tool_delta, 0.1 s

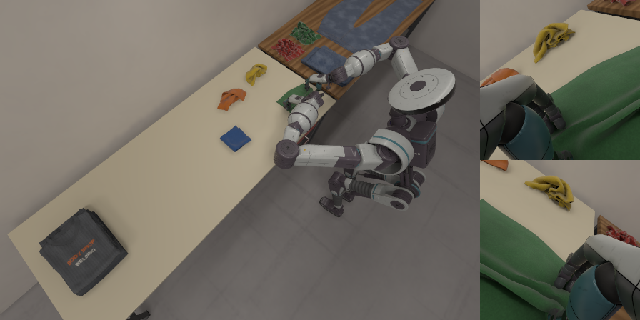R 539 1353 1195, -2 100 2, -73 -3 68, 34, tips 22 34 152, 30 87 154, 6 90 154. L 389 1356 1027, -2 100 2, 74 3 -67, 36, tips 22 -31 152, 30 -86 154, 5 -88 154. Base. Camera 2178, 2 90 43, 100 -2 0

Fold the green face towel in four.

R500501504499500500501t500498501i500501500m500499500 L500499502500500500494t500497500i500501500m500501500 B500500500
